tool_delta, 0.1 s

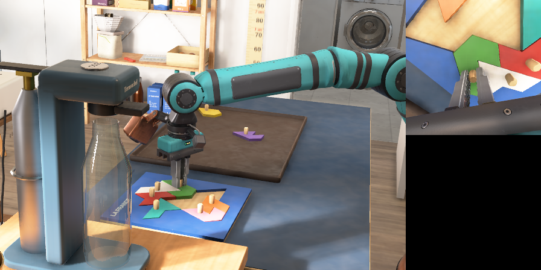R -33 605 1363, 0 100 0, -71 0 -70, 12. Camera 633, 1 33 94, 100 -4 0

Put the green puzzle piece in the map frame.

R500500501500500500515
